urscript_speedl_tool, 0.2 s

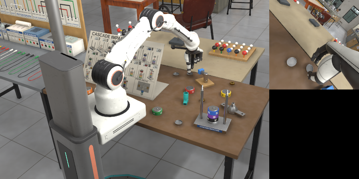R 288 1033 1927, 0 100 0, 25 0 97, 45, tips 22 34 176, 33 100 178, 9 100 178, -14 57 94, -30 56 84. Base. Camera 1083, -4 52 85, 100 7 0

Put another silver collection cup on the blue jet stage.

speedl(in_tool([-0.001, -0.002, 0.002, 0.00, 0.00, 0.00]), a=5)
rq_move(171)
set_thumb([0.000, 0.000, 0.000])
set_index([0.000, 0.000, 0.000])
set_middle([0.000, 0.000, 0.000])
set_ring([0.000, 0.000, 0.000])
set_little([0.000, 0.000, 0.000])
set_base([0.000, 0.000, 0.00])
